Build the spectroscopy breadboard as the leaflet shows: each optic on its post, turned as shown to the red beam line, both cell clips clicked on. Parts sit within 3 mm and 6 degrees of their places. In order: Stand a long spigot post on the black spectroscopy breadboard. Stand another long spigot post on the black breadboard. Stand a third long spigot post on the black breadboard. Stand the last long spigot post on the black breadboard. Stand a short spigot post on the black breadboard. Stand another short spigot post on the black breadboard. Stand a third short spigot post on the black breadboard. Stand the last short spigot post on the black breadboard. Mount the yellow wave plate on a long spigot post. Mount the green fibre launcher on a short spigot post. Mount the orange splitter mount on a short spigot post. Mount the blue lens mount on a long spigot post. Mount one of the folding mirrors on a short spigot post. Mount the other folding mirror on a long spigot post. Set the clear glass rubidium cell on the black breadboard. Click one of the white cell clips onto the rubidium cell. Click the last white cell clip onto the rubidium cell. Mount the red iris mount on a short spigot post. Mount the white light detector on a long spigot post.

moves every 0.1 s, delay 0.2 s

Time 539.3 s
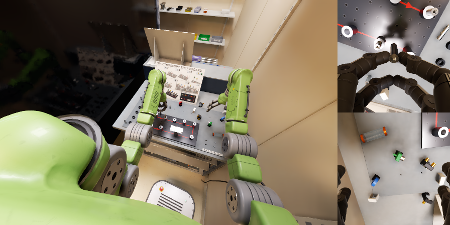C553 R583642359500600500408500539126t518426647i518574647m482574647r482426647e566605288 L494654376500600500400500499008t518512646i518488646m482494644r482506644e473611304

L543522492500504499500
L525524494
L511520497
L502511498
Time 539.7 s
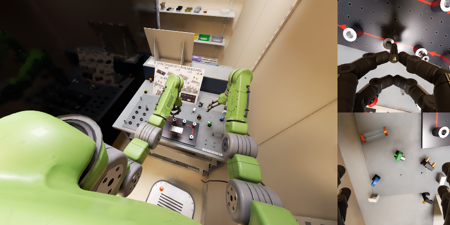C553 R582642359500600500408500539126t518426647i518574647m482574647r482426647e566605288 L512662373500600499400500505008t518512646i518488646m482494644r482506644e480615304

L499504499
hold
hold
hold
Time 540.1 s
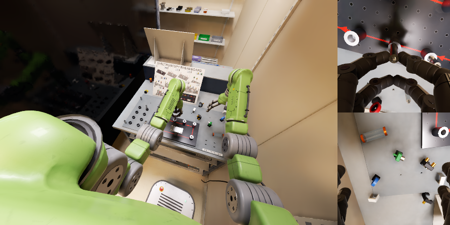C553 R583642359500600500408500539126t518426647i518574647m482574647r482426647e566605288 L513665373501600500400501505008t518512646i518488646m482494644r482506644e480617304

hold
L499499499
hold
hold
L499499499500501500500
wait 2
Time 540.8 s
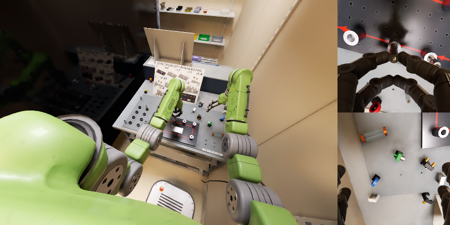C553 R583642359500600500408500539126t518426647i518574647m482574647r482426647e566605288 L513665373501600500400501505008t518512646i518488646m482494644r482506644e480617304

L500499499
L500500501
L500501502
L499501502
L499501501
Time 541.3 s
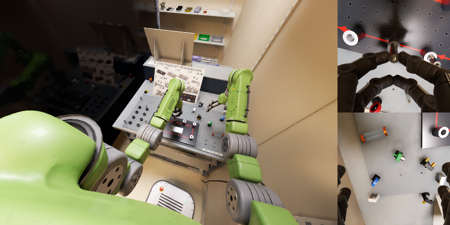C553 R583642359500600500408500539126t518426647i518574647m482574647r482426647e566605288 L513665374501600500400501506008t518512646i518488646m482494644r482506644e480617305

L500503499
L500504498
L500505498i500516493
L500504499
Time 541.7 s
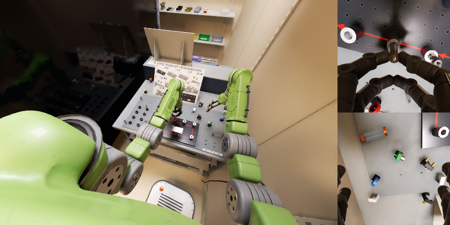C553 R583642359500600500408500539126t518426647i518574647m482574647r482426647e566605288 L513667374501600500400501506008t518512646i518488646m482494644r482506644e480617305

L500504499
L500504499
L499505499
L499504499
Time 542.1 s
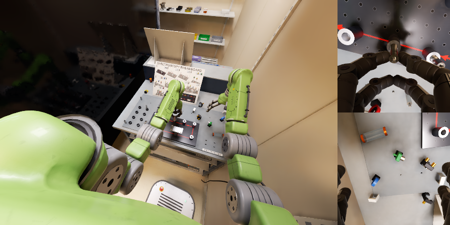C553 R583642359500600500408500539126t518426647i518574647m482574647r482426647e566605288 L513669374501600500400501506008t518512646i518488646m482494644r482506644e480618305

L500504498
L500504498
L500505499
L500503499
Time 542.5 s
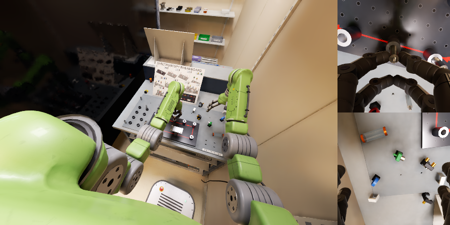C553 R583642359500600500408500539126t518426647i518574647m482574647r482426647e566605288 L513671374501600500400501506008t518512646i518488646m482494644r482506644e480619304

L500501499
hold
hold
R505499496 Lt500495498i500508497m500505498r500495498
